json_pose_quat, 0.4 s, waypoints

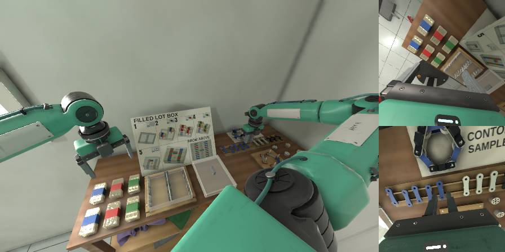R 295 -739 53, 0 0 -100, -45 -90 0, 23. L 497 -64 234, 0 0 -100, 0 -100 0, 110. Base. Camera 118 -64 588, 59 -56 -58, -69 -73 0
{"right": {"position": [0.295, -0.739, 0.053], "rotation": [0.001, -0.973, 0.229, 0.001], "gripper": 0.023}, "left": {"position": [0.497, -0.064, 0.234], "rotation": [0.001, -1.000, 0.000, 0.001], "gripper": 0.110}, "base": [0.000, 0.000, 0.000]}

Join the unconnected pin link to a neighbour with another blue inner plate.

{"right": {"position": [0.298, -0.739, 0.024], "rotation": [0.000, -0.975, 0.224, -0.001]}, "left": {"position": [0.497, -0.064, 0.235], "rotation": [0.000, -1.000, 0.000, 0.001]}}
